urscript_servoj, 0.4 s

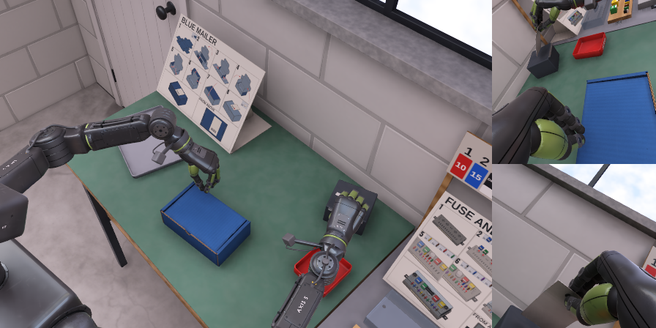R joints 43 42 -32 67 -37 5 88, 729 -355 1019, 83 16 -54, 53 10 84, 0, tips 15 43 123, 20 53 125, 4 52 125, -12 47 120, -27 51 109. L joints 74 20 -68 74 87 -66 -13, 555 -10 977, -12 -8 -99, -46 89 -1, 0, tips 15 -40 125, 21 -52 126, 4 -51 126, -13 -51 122, -28 -53 109. Torso joints 435. Base. Camera 18 -572 2012, 50 39 -77, 61 -79 0
servoj([0.7533, 0.7289, -0.5578, 1.1639, -0.6488, 0.0856, 1.5444]) # right
rq_move(255) # right
set_thumb([0.015, 0.043, 0.123]) # right
set_index([0.020, 0.053, 0.125]) # right
set_middle([0.004, 0.052, 0.125]) # right
set_ring([-0.012, 0.047, 0.120]) # right
set_little([-0.027, 0.051, 0.109]) # right
servoj([1.2977, 0.3527, -1.1868, 1.2872, 1.5199, -1.1475, -0.2224]) # left
rq_move(255) # left
set_thumb([0.015, -0.040, 0.125]) # left
set_index([0.021, -0.052, 0.126]) # left
set_middle([0.004, -0.051, 0.126]) # left
set_ring([-0.013, -0.051, 0.122]) # left
set_little([-0.028, -0.053, 0.109]) # left
set_torso([0.435])
set_base([0.000, 0.000, 0.0000])

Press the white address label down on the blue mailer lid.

servoj([0.7539, 0.7353, -0.5631, 1.1707, -0.6461, 0.0817, 1.5484]) # right
set_thumb([0.018, 0.062, 0.114]) # right
set_index([0.020, 0.040, 0.119]) # right
set_middle([0.004, 0.045, 0.122]) # right
set_ring([-0.012, 0.048, 0.120]) # right
servoj([1.3029, 0.3523, -1.1888, 1.2857, 1.5220, -1.1583, -0.2189]) # left
set_thumb([0.017, -0.058, 0.118]) # left
set_index([0.020, -0.041, 0.121]) # left
set_middle([0.004, -0.045, 0.123]) # left
set_ring([-0.013, -0.050, 0.122]) # left
